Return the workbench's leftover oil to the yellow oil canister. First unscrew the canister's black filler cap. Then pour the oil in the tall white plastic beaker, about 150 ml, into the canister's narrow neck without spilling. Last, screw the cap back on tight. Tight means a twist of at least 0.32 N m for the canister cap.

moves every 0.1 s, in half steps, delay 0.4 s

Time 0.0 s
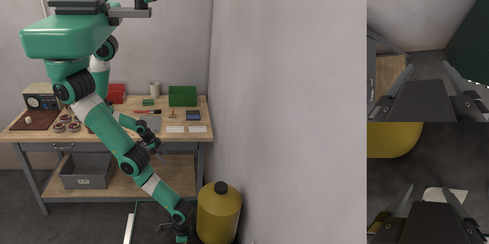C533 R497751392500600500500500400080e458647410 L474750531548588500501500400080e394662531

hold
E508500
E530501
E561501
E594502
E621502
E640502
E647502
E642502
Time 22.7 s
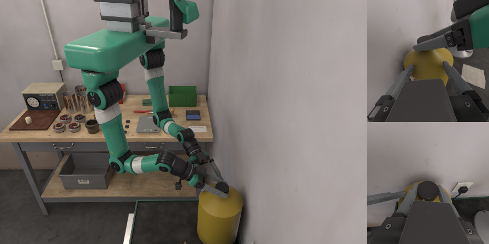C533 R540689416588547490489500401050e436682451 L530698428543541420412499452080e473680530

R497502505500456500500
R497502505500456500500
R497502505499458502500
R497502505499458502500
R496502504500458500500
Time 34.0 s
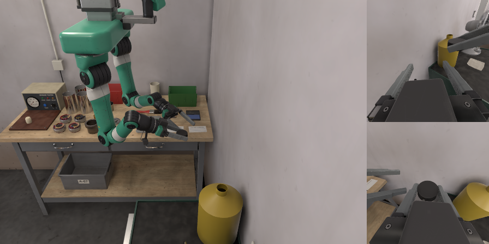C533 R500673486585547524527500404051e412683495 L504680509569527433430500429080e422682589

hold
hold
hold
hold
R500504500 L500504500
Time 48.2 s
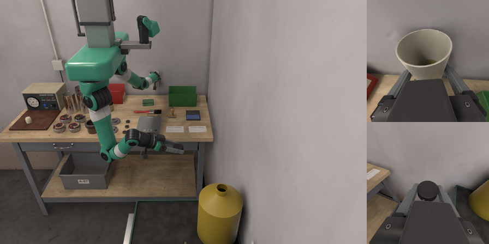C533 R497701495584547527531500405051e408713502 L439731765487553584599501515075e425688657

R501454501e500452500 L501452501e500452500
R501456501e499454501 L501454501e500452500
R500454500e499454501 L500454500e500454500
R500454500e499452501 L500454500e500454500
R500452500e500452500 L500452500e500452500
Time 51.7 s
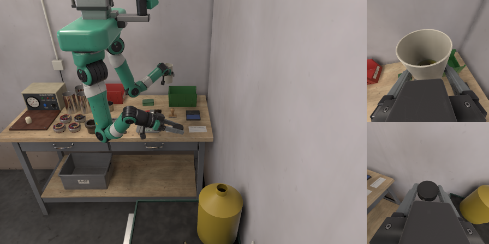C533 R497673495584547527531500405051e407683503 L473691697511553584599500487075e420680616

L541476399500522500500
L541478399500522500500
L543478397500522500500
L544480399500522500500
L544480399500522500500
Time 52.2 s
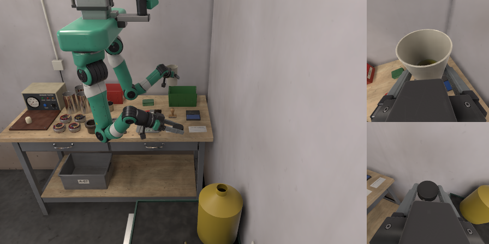C533 R497673495584547527531500405051e407683503 L483685673524553581596500471075e418681609

L543482397500522500500
L544480396500522500500
L544482396500522500500
L543482395500522500500
L543482395499520499500
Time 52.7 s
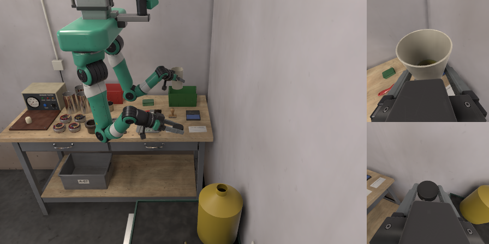C533 R497673495584547527531500405051e407683503 L493680649538553576589500455075e420681604

L541482396499520499500
L541482396500520500500
L540480395500520500500
L539480393500520500500
L536478393500518500500
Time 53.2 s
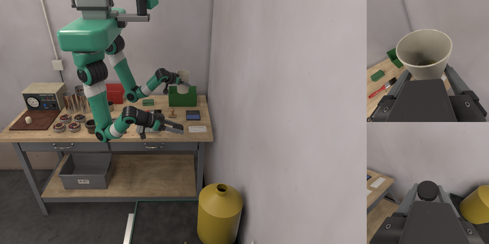C533 R497673495584547527531500405051e407683503 L503676624551553568580500440075e426679598

L534478394500518500500
L534476394500518500500
L536474396500518500500
L536472396500518500500
L533472402499516499500
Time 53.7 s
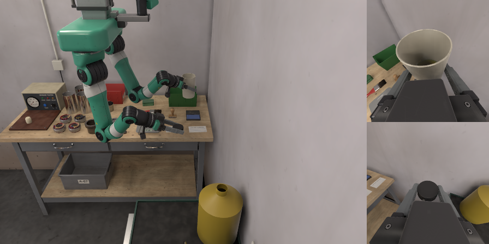C533 R497673495584547527531500405051e407683503 L512671599560553560570500429075e433675587

L521482432499512499500
hold
L501498496
hold
hold
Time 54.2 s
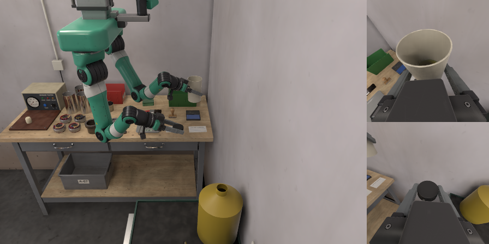C533 R497673495584547527531500405051e407683503 L520665575568553551560500420075e439667575

hold
B502499497
B504498490
L501498499 B508496482
B512495473
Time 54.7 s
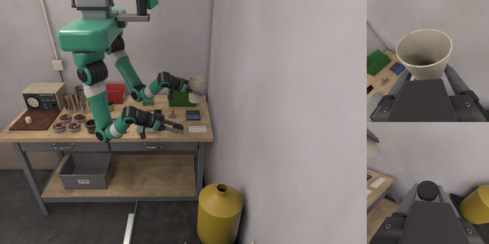C533 R497673495584547527531500405051e407683503 L520665574569553550559500419075e440666573

B516493464
B519491456
R500500500 B522489449
B525488442
B528487436
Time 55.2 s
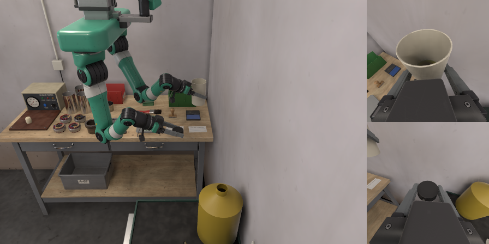C533 R497673488586547522525500403051e407683501 L525665564572553545554500416075e444666570

B530486431
B531485426
B533483423
B534483420
B535482419
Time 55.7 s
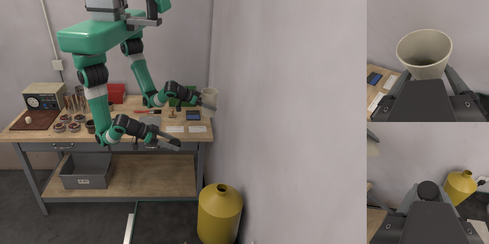C533 R493673462588547503504500400051e409683495 L537665531580553529534500406075e458666555

B535482418
B535482418
B534483419
B533484422
B532484425
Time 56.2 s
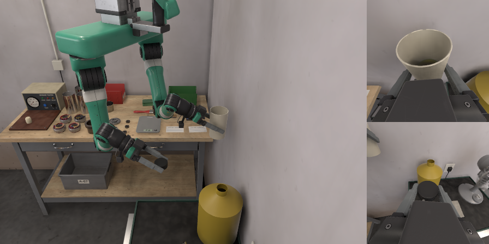C533 R480673429585547477474500403051e408683486 L542665482585553504505500400075e473666529

B530485429
B528486434
B526488440
B523489446
B520491453
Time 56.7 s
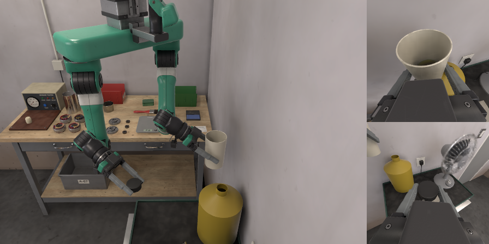C533 R457673402575547453447500415051e405683477 L532665434583553479476500403075e480666499

B517492461
B513494470
B510496478
B506498487
B502499495
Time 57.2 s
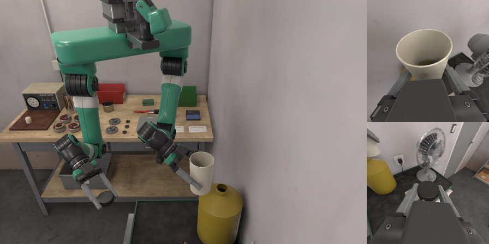C533 R436673388564547439431500428051e401683471 L516665404576553463456500410075e479666476

hold
hold
hold
hold
L515528488487500507500
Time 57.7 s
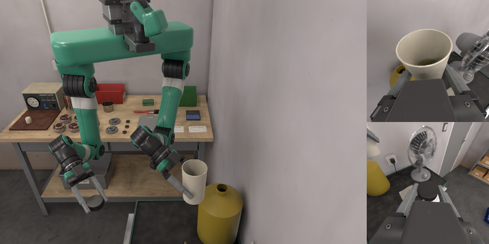C533 R430673384560547435426500432051e400683470 L511665396574553458451500413075e478666469

L532558476476500515500
L542578468469500520500
L540578469467502520500
L534568471464502519500
L532558478464502519500
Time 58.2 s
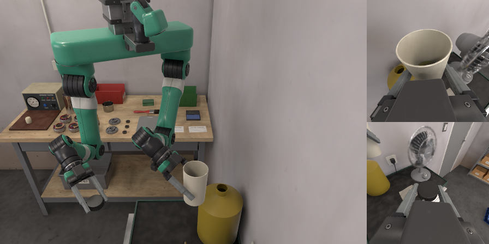C533 R430673384560547435426500432051e400683470 L513668394573552456451494413075e478666470

L524542485465502521500
L519526493467500520500
L513510502467500520500
L509502507466500518500
L508498512464500519500
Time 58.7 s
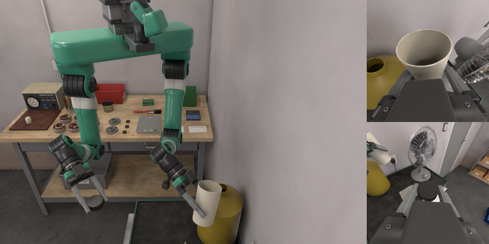C533 R430673384560547435426500432051e400683470 L522684388565549441454464419075e486674479

L509496514466500518500
L509496514470500517500
L507496514472500516500
L507496513475500513500
L506496511477500512500
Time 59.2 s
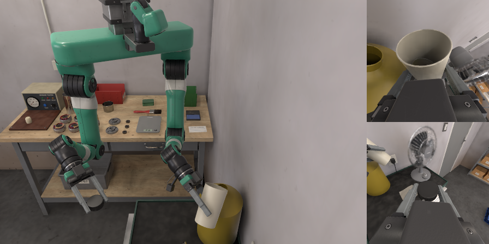C533 R430673384560547435427500432051e400683470 L524686389557541429462436433075e490678489

L505494507481500511500
L504494505482500510500
L504494505482500509500
L502494506484500508500
L501496504489500506500
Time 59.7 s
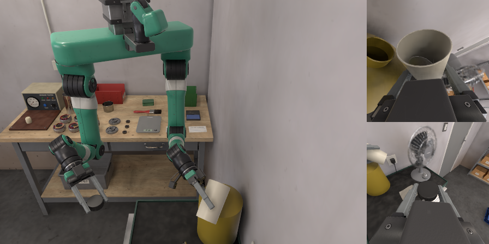C533 R430673384560547435426500432051e400683470 L526686392552531421471419449075e491681499

hold
hold
hold
hold
hold
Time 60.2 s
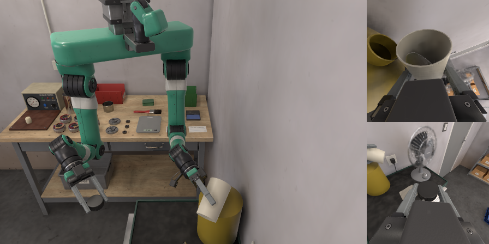C533 R430673385560547435426500432051e400683470 L527685393550525417477412459075e492682503

L503500501
hold
hold
hold
hold
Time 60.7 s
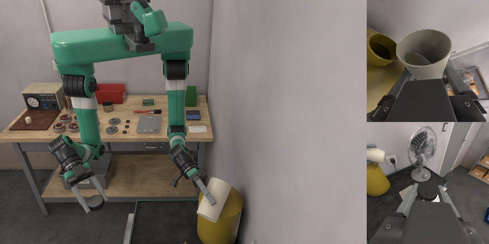C533 R430673384560547435426500432051e400683470 L527685393550525417477412459075e492682503

hold
hold
hold
hold
L500496500496500501500
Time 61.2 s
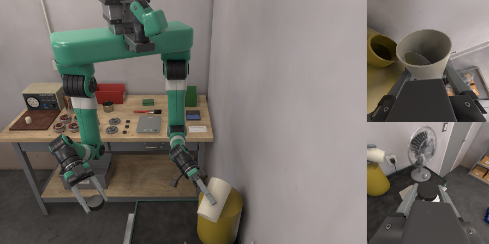C533 R430673384560547435426500432051e400683470 L527685393550525417477412459075e492682503

L500494500492500503500
L500494500491500505500
L500494500493500505500
L500494500493500505500
L500494500493500505500
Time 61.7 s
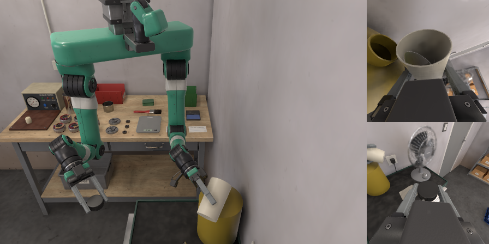C533 R430673384560547435426500432051e400683470 L527684393550524417477411460075e492682503

L500494500491500505500
L500494500491500503500
L500496500492500503500
hold
L500496500496500501500
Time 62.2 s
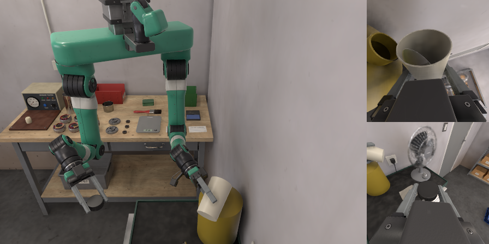C533 R430673384560547435426500432051e400683470 L527683393549521416481408466075e492682504

hold
L501496502497500503500
L500496500497500503500
L500496500496500501500
L500498500496500501500
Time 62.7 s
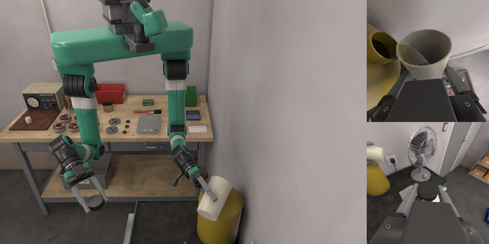C533 R430673384560547435426500432051e400683470 L527682393549518415483406470075e492682505

L500498500496500501500
hold
L500496500496500501500
hold
L500496500496500501500
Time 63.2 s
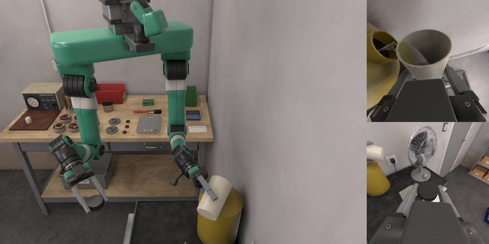C533 R430673384560547435426500432051e400683470 L527682393549517414485405473075e492682506

L502496499496500501500
hold
L501498502497500503500
hold
L500498500496500501500
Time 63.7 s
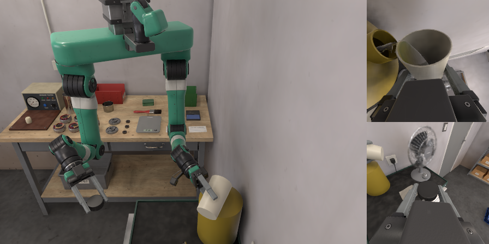C533 R430673384560547435426500432051e400683470 L527681393549515414485404475075e492682506

L500496500496500501500
hold
L500496500496500501500
L500498500496500501500
L500498500
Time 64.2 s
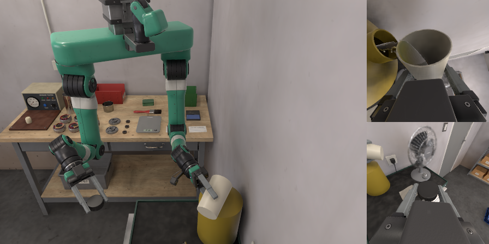C533 R430673384560547435426500432051e400683470 L527681393548514413487403478075e492682506

L501498502497500503500
hold
L502496499496500501500
L502496499496500501500
hold
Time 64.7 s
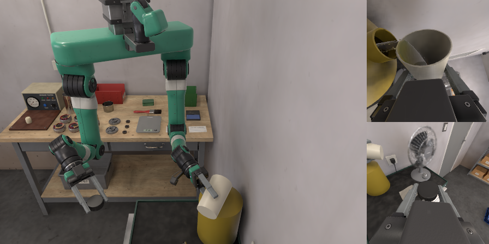C533 R430673384560547435426500432051e400683470 L527680393548512413488403480075e492682507

L501498502496500501500
L500496500
L500496500496500501500
hold
L500498500497500503500
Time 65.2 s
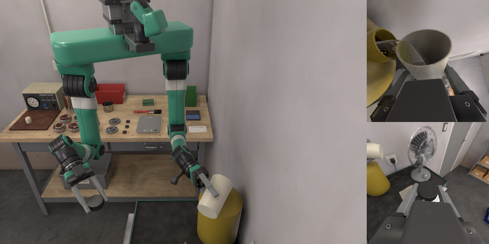C533 R430673384560547435426500432051e400683470 L527680393548511413490402482075e492682507

L501498502
L501496502496500501500
L500496500496500501500
L500498500496500501500
L500496500496500501500
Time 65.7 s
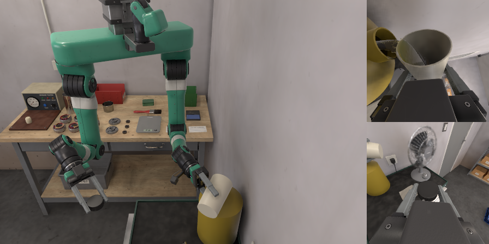C533 R430673384560547435426500432051e400683470 L527679393548509413491402485074e492682507

hold
L500496500497500503500
L500496500497500503500
L501496502496500501500
L501496502496500501500
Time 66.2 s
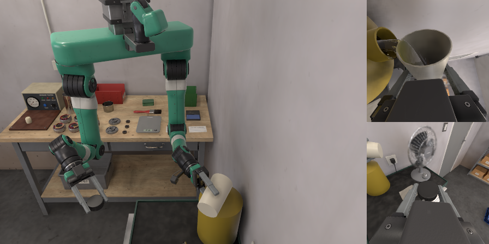C533 R430673384560547435426500432051e400683470 L527678394548507412493401488074e492682508

L501498502496500501500
L502498499497500503500
L503498501496500501500
L501496502494500502500
L501496502
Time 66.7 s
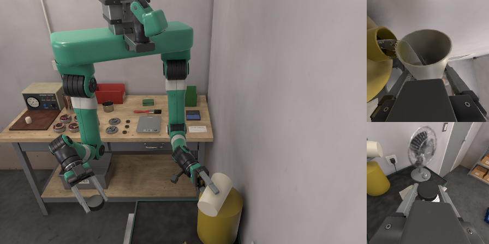C533 R430673384560547435426500432051e400683470 L527678394548506412494401490074e492683508

L500496500497500503500
L500496500497500503500
L501496502496500501500
L501496502496500501500
hold
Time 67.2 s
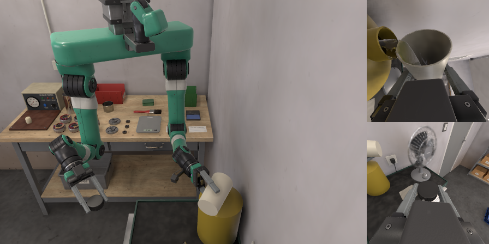C533 R430673384560547435426500432051e400683470 L528677394547504412496400494074e492683509

hold
hold
hold
hold
L500498500498500501500
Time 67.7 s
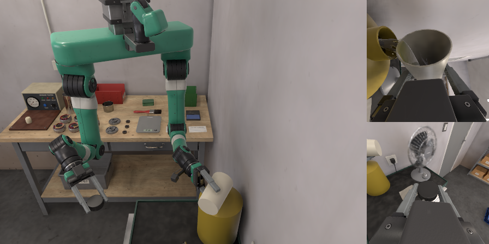C533 R430673384560547435426500432051e400683470 L528676394547502412498400496074e492683509

L501498502496500501500
L501496502495500504500
L501496502495500504500
L503494501495500504500
L503496501494500502500
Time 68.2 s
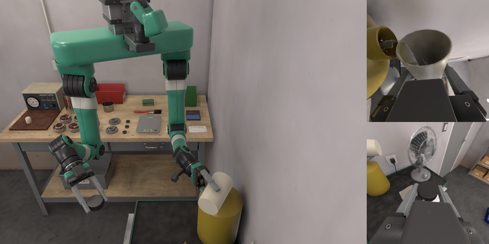C533 R430673384560547435426500432051e400683470 L528676394547502412498400497074e492683509

L503496501494500502500
L501496502494500502500
L501494504493500505500
L501494504493500505500
L503492503491500505500
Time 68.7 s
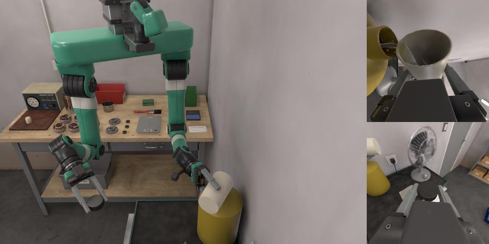C533 R430673384560547435426500432051e400683470 L528675395547499412501400501074e492683509

L503490503489500506500
L504490505489500506500
L502490506489500506500
L502490506487500507500
L502490506487500507500
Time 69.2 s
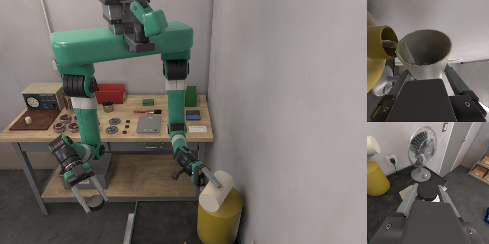C533 R430673384560547435426500432051e400683470 L528674396547496412504400507074e492683510

L504490505489500506500
L505492507489500506500
L505492507487500507500
L503492508487500507500
L504490505489500506500
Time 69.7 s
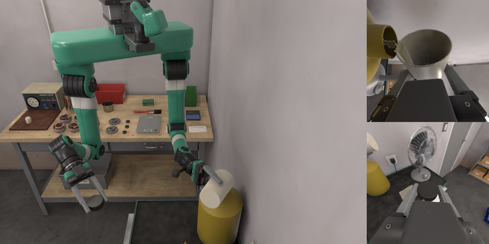C533 R430673384560547435426500432051e400683470 L529672397548490413510402516074e492683511

L505490507489500506500
L505492507489500506500
L503492508489500506500
hold
L501496502496500501500
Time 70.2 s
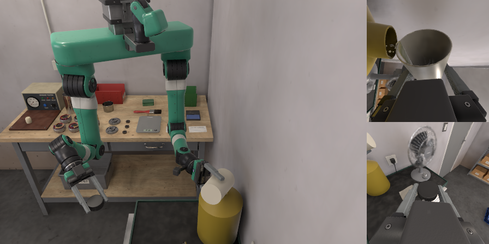C533 R430673384560547435426500432051e400683470 L530669398548485414515404525074e491683512

hold
hold
hold
hold
hold
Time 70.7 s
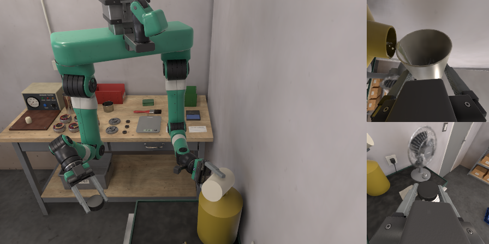C533 R430673384560547435426500432051e400683470 L530668400549481415518407531074e491683513

hold
hold
hold
hold
hold
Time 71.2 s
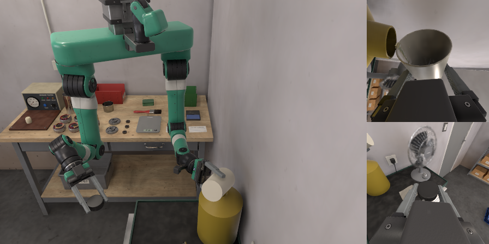C533 R430673384560547435426500432051e400683470 L530668400549481415518407531074e491683513

hold
hold
hold
hold
hold
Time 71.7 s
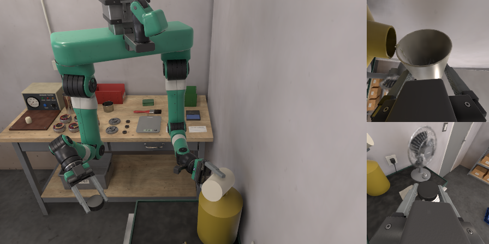C533 R430673384560547435426500432051e400683470 L530668400549481415518407531074e491683513

hold
hold
hold
hold
hold
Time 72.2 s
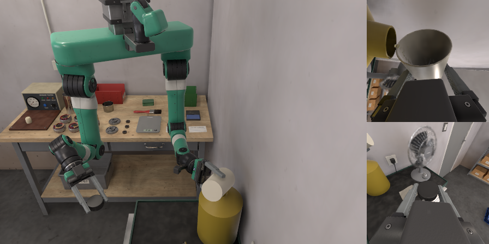C533 R430673384560547435426500432051e400683470 L530668400549481415518407531074e491683513

hold
hold
hold
hold
hold
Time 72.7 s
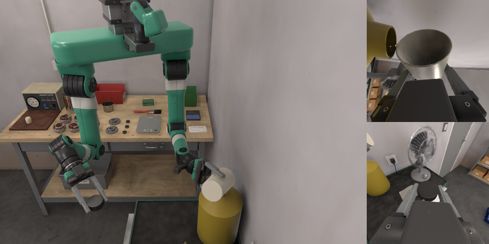C533 R430673384560547435426500432051e400683470 L530668400549481415518407531074e491683513

hold
hold
hold
hold
hold
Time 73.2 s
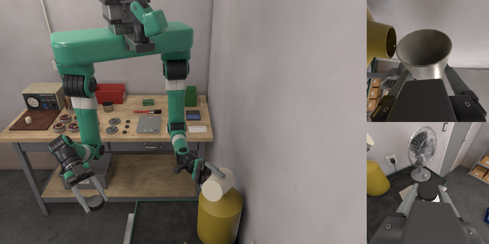C533 R430673384560547435426500432051e400683470 L530668400549481415518407531074e491683513

hold
hold
hold
hold
hold
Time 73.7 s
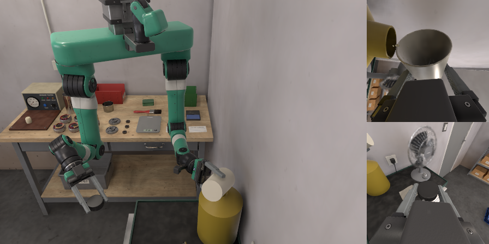C533 R430673384560547435426500432051e400683470 L530668400549481415518407531074e491683513

hold
hold
hold
hold
hold
